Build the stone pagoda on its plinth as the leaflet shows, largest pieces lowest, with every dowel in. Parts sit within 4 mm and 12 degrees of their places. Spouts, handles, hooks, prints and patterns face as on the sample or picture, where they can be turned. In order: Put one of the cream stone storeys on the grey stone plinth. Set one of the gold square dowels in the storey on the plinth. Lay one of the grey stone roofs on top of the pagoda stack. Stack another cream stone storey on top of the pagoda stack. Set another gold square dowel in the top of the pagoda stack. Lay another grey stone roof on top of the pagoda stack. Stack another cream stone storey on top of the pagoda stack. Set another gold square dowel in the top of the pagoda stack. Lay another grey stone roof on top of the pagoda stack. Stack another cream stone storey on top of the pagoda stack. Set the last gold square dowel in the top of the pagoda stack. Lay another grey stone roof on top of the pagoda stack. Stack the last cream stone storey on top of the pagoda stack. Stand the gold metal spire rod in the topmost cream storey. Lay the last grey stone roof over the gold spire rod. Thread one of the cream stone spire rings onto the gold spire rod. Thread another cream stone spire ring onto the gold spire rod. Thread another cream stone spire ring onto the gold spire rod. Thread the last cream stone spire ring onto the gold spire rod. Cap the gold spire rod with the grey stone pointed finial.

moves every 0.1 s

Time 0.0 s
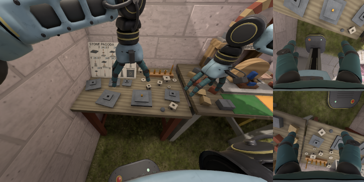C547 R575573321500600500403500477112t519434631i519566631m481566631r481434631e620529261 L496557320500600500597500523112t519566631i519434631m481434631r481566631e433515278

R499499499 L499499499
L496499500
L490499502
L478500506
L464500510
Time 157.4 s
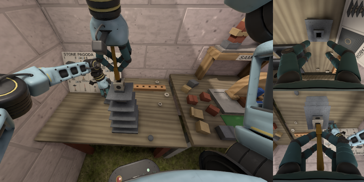C547 R486540317498597523400497505008t519489630i519513630m481506628r481495628e561501293 L458618353526597497510500599042t518529631i519471631m481471631r481529631e419544285

R500500499
R500501499501500499500
R501502499502500499500
R501503499503499499500
R501505499
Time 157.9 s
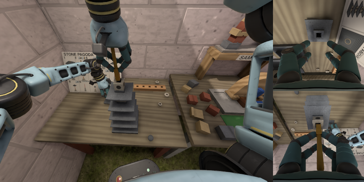C547 R486541317499597524400498504008t519489630i519513630m481506628r481495628e561501293 L458618353526597497510500599042t518529631i519471631m481471631r481529631e419544285

R501508499
R501511499
R501513499
R500510499
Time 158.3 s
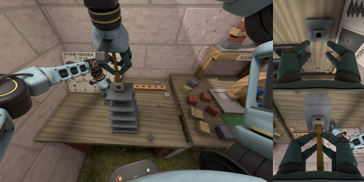C547 R486544317499597525400498504008t519489630i519513630m481506628r481495628e562502294 L458618353526597497510500599042t518529631i519471631m481471631r481529631e419544285

hold
hold
hold
hold
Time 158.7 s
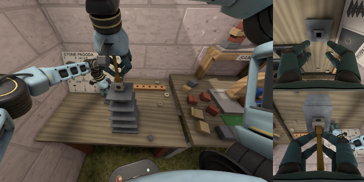C547 R486545317499597525400498504008t519489630i519513630m481506628r481495628e562502294 L458618353526597497510500599042t518529631i519471631m481471631r481529631e419544285

Rt500507497i500488495m500493496r500507496
Rt500500501i500501500m500501500r500501500
Rt500498500i500502500m500502500r500498500
Rt500496500i500504500m500504500r500496500
Rt500494500i500505500m500506501r500492501
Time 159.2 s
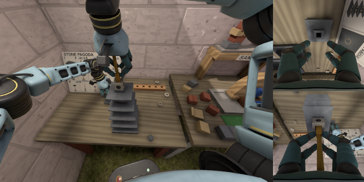C547 R486546317499597525400498504015t519486631i519516631m481509628r481492628e562502294 L458618353526597497510500599042t518529631i519471631m481471631r481529631e419544285

R501500499t500494500i500505500m500507502r500491502
Rt500496500i500502500m500507502r500491502
Rm500506502r500494502
R500496499r500496501
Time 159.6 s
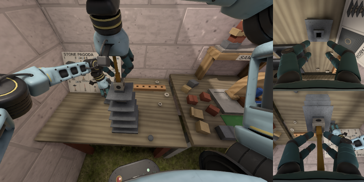C547 R486546317499597525400498504023t519481631i519520631m481517630r481483630e562502294 L458618353526597497510500599042t518529631i519471631m481471631r481529631e419544285

R500490499r500497501
R500482499
R501473498e495493493
R501467498m500501500
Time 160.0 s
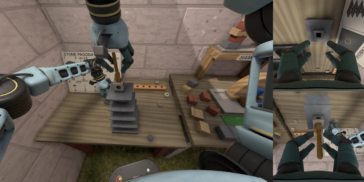C547 R486541317499597525400498504023t519481631i519520631m481518631r481481631e561501293 L458618353526597497510500599042t518529631i519471631m481471631r481529631e419544285

R501463498
R500462499
R500462499
R500467502t500487500i500512500m500513500r500487500
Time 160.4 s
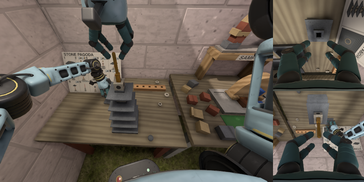C547 R486528317499597525400498504023t519480631i519520631m481519631r481481631e558499290 L458618353526597497510500599042t518529631i519471631m481471631r481529631e419544285

R500475507t500483500i500517500m500517500r500483500
R501487513500498500500i500515500e492500499 L500504499
R501498517501493500500r500491500 L500512499
R501509524501487500500 L500520499
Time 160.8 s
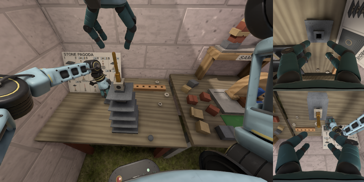C547 R486523322498597525400498500055t519464631i519535631m481535631r481465631e556498290 L458620353526597497510500599042t518529631i519471631m481471631r481529631e419545285

R502520532501482500500 L500526499
R502532538501480499500 L501524499
R502543541501480499500e511523524 L501518499
R502552540501481500500e512525524 L500510499t500488500i500512500m500512500r500488500
